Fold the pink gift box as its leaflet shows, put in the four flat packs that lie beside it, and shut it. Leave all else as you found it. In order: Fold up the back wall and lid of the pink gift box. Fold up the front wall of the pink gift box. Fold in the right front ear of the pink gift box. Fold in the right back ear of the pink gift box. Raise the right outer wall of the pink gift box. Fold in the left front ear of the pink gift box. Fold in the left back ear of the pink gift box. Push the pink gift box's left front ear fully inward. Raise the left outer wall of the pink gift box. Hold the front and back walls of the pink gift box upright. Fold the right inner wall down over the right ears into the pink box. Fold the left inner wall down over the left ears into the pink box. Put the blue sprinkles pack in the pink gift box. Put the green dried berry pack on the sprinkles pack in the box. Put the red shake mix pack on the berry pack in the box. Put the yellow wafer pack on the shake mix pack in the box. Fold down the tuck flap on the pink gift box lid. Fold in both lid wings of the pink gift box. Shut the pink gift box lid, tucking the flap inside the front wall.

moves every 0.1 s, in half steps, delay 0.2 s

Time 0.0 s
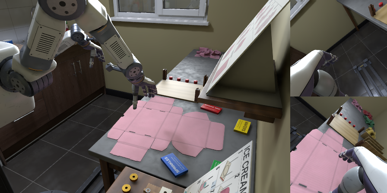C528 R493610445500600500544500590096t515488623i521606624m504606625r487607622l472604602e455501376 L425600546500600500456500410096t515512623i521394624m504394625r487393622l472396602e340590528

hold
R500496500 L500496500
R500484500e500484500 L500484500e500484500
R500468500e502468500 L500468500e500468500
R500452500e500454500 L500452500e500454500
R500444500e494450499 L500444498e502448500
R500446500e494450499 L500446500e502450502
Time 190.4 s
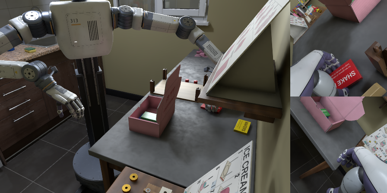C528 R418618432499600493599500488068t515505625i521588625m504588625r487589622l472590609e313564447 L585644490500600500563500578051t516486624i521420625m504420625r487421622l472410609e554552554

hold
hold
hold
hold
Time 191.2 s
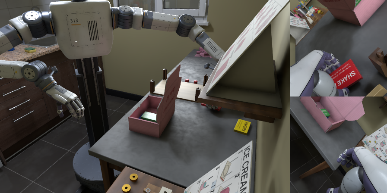C528 R418618432499600493599500488068t515505625i521588625m504588625r487589622l472590609e313564447 L585642490500600500563500578051t516486624i521420625m504421625r487421622l472410609e555551555

hold
L477460493500494500500
L452424487500488500500
L432404494500486500500
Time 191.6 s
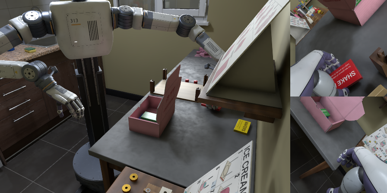C528 R418618432499600493599500488068t515505625i521588625m504588625r487589622l472590609e313564447 L584640489500600500562500579051t516487624i521421625m504421625r487421622l472410609e555550557

L427410511500486500500
L431418537
L436430560
L439440580
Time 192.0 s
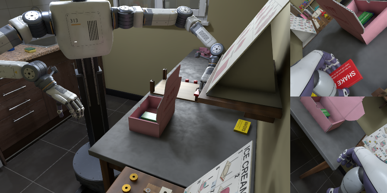C528 R418618432499600493599500488068t515505625i521588625m504588625r487589622l472590609e313564447 L570622491501600500555499584051t516487624i521420625m504421625r487421622l472410609e552540575

L440448586
L434458587
L425468580500500502500
L410484562
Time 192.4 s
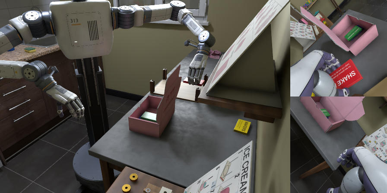C528 R418618432499600493599500488068t515505625i521588625m504588625r487589622l472590609e313564447 L558611508501600500555500584051t516487624i521421625m504421625r487421622l472410609e543533595

L398496536500498502500
L394506498
L398512467500496502500
L412514437500494502500
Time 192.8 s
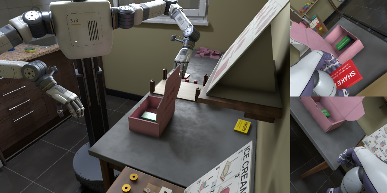C528 R418618432499600493599500488068t515505625i521588625m504588625r487589622l472590609e313564447 L538609516501600500554500584051t516487624i521421625m504421625r487421622l472410609e534527606

L425516416500492502500
L433518405500492500500
L437520402498492500500
L441522402498492500500
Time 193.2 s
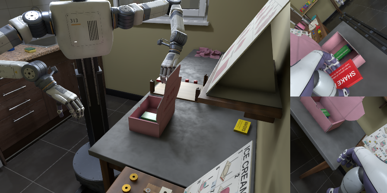C528 R418618432499600493599500488068t515505625i521588625m504588625r487589622l472590609e313564447 L522612501500600501550499587051t516487624i521421625m504421625r487421622l472410609e543530594

L443524401500492500500t499487499m500504500r501503499
L445530401500490500500
L451538404500490500500
L461556419498492500500
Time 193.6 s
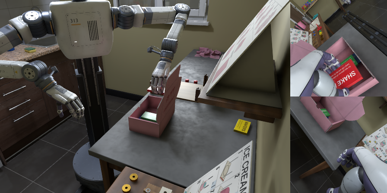C528 R418618432499600493599500488068t515505625i521588625m504588625r487589622l472590609e313564447 L510617481500600501545500589051t515487624i521421625m504421625r488421621l472410609e553542573

L474572437498494500500e506552416
L488582463
L501582480
L503566493
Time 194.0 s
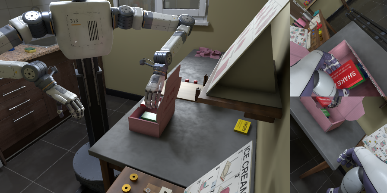C528 R418618432499600493599500488068t515505625i521588625m504588625r487589622l472590609e313564447 L504631467500600500541500591051t515487624i521421625m504421625r488421621l472410609e554554555

L502544498
L500522500
hold
hold
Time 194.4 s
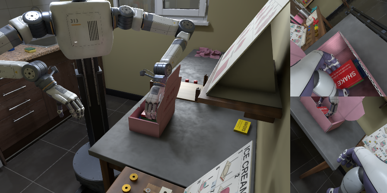C528 R418618432499600493599500488068t515505625i521588625m504588625r487589622l472590609e313564447 L504641466500600500541500591051t515487624i521421625m504421625r488421621l472410609e553558552

hold
Lt500490499i500505500m500502500r500501500
Lt500497500i500502500m500501500
Lt500501500i500499500m500499500r500499500l500499500
Lt500503500i500497500m500497500r500497500l500497499
Lt500505500i500495500m500495500r500495500l500495498
Lt500508500i500492500m500492500r500491500l500495498
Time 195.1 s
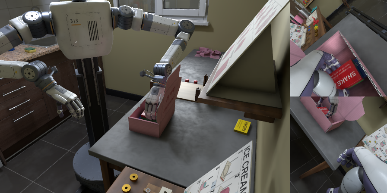C528 R418618432499600493599500488068t515505625i521588625m504588625r487589622l472590609e313564447 L504641466500600500541500591054t515489624i521420625m504420626r488420621l472410609e553558552

Lt500505500l500499499
Lt500502500i500497500l500502501
Lr500499500l500503501
hold
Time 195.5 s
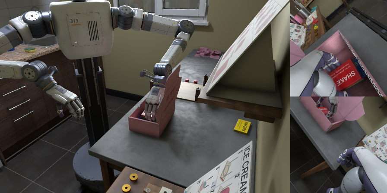C528 R418618432499600493599500488068t515505625i521588625m504588625r487589622l472590609e313564447 L504641466500600500541500591068t515495624i521412625m504412626r488412621l473408608e553558552

hold
Lt500506500i500494500m500494500r500494500l500494498
hold
Lt500504500
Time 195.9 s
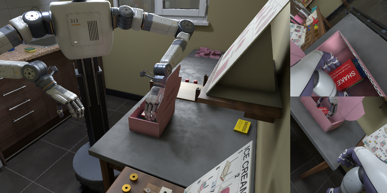C528 R418618432499600493599500488068t515505625i521588625m504588625r487589622l472590609e313564447 L504641466500600500541500591069t515495624i521412625m504411626r488411621l472410609e553558552

hold
L496506501
L490518498
L486526498
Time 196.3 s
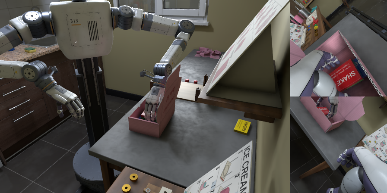C528 R418618432499600493599500488068t515505625i521588625m504588625r487589622l472590609e313564447 L504641466500600500541500591080t515501624i521406626m504406626r488405621l472404607e553559552

L490528500
L496524501
hold
hold
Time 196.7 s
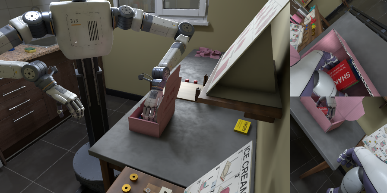C528 R418618432499600493599500488068t515505625i521588625m504588625r487589622l472590609e313564447 L502647466500600500541500591080t515501624i521406625m504406626r488405621l472404607e552562551

hold
Lt500496500i500505500m500505500r500505500l500503501
hold
Lt500496500i500505500r500505500
Lt500496500i500505500m500505500r500505500l500510502
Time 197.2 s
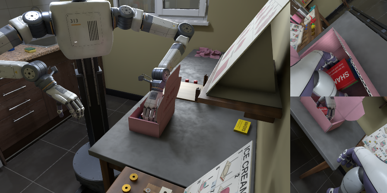C528 R418618432499600493599500488068t515505625i521588625m504588625r487589622l472590609e313564447 L502647466500600499541501591076t515499625i521409626m504407625r488408621l473406607e552562551

Lt500496500i500505500m500505500r500505500
Lt500496500i500505500m500505500r500505500l500508501
Lt500496500i500505500m500505500r500505500l500505500
Lt500496500i500505500m500505500r500505500l500504500
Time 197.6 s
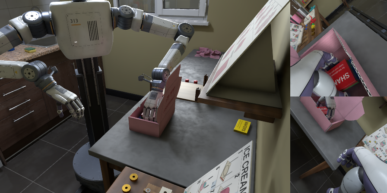C528 R418618432499600493599500488068t515505625i521588625m504588625r487589622l472590609e313564447 L502647466500600500541501591066t515495624i521415625m504411625r488414621l472416609e552562551

Lt500495500i500505500m500505500r500505500l500504500
Lt500495500i500505500m500505500r500499500l500504500
Lt500495500i500505500m500505500r500498500l500504500
Lt500495500i500505500m500505500l500504500
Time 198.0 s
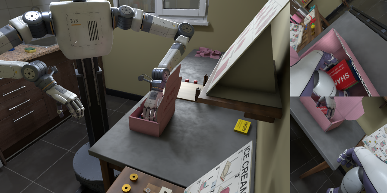C528 R418618432499600493599500488068t515505625i521588625m504588625r487589622l472590609e313564447 L502647466500600500541500591058t515491624i521420626m504417625r488420622l472421609e552562551

Lt499500500i500501500m500505500l500504500
Lt500499500m500499500l500499500
Lt500493500i500503500m500500499r500501500l500499500
Lt500488499i499504499m500501499
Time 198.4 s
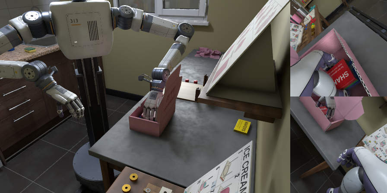C528 R418618432499600493599500488068t515505625i521588625m504588625r487589622l472590609e313564447 L502647466500600500541500591054t515490624i521422626m504422625r488417621l472425609e552562551

Li499505499m500503500
Lt501489499i500507499m500504500r500501500
L500502500
Lr500501500
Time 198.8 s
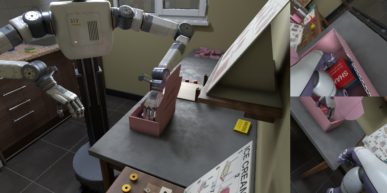C528 R418618432499600493599500488068t515505625i521588625m504588625r487589622l472590609e313564447 L502647466500600500541500591052t515488624i521421625m504420625r488418621l472424609e552562551

Lr500501500
hold
L506500497
L514500496
L517500493
L517502493
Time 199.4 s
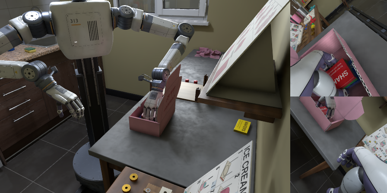C528 R418618432499600493599500488068t515505625i521588625m504588625r487589622l472590609e313564447 L503647466500600500541500591052t516488624i521422625m504421625r488419622l472424609e552562551

L512502496
Lt499490499r500501500
hold
hold
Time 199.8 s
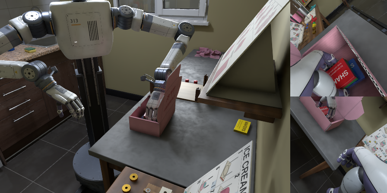C528 R418618432499600493599500488068t515505625i521588625m504588625r487589622l472590609e313564447 L505647465500600500541500591052t516488624i521422625m504421625r488420622l472424609e553561550

Lt499495500i500503500m500502500
Lt501500500i500501500m500501500r500499500
Lt500502500i500498500m500498500r500497500l500498500
Lt500504500i500496500m500495500r500495500l500495500
Lt500510500i500488500m500488500r500490500l500487500
Lt499511500i500486500m500486500r500491500l500485498
Li499487500m500488500
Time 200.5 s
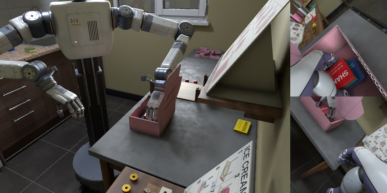C528 R418618432499600493599500488068t515505625i521588625m504588625r487589622l472590609e313564447 L505647465500600500541500591062t516493625i522417625m504416625r488414622l472417610e553561551

Lt499501500i499496500m500491500
Li500502500l500497499
Lt500498500
Lt500498500m500499500
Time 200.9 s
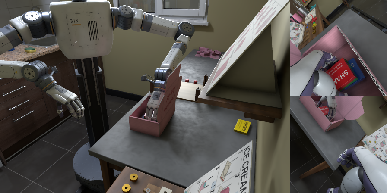C528 R418618432499600493599500488068t515505625i521588625m504588625r487589622l472590609e313564447 L505647465500600500541500591079t515499625i521406626m504405625r488408622l473409609e553561551

Lt500497500m500501500
Lt500492500i500503500m500504500
L500494500t500488500i499506500m500505500
L500456500t500488500i499506500m500506500
L498412500t500506500i500498500m500501501
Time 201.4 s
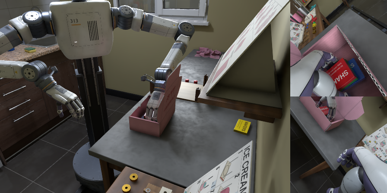C528 R418618432499600493599500488068t515505625i521588625m504588625r487589622l472590609e313564447 L505647465500600500541500591072t515495624i521410625m504406625r488408622l472407608e553561551

L489388510
L484408517m500499500
L490450512
Li500499500
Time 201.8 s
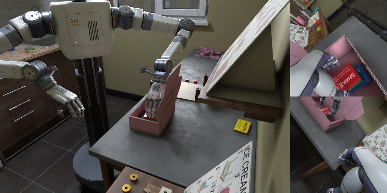C528 R418618432499600493599500488068t515505625i521588625m504588625r487589622l472590609e313564447 L504630467500600500541500591072t515496625i521410626m504408626r488408622l472407608e554553556

hold
L502500500t500498500i500502500m500502500r500502500l500502501
L508480527500496500500t500496500i500502500m500501500
L522454563500490500500t500499500i500501500m500501500r500501500
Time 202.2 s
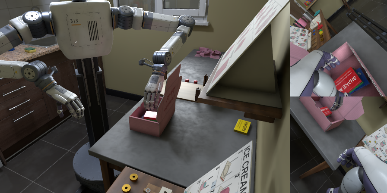C528 R418618432499600493599500488068t515505625i521588625m504588625r487589622l472590609e313564447 L504626467500600500541500591074t515498625i521409626m504409625r488408622l472407608e554553557

L536450594500488498500t500495500i500502500m500502500
L544464605500488500500t500501500i500501500m500501500
L548480606500490500500i500500499
L550486604500490500500i500499500
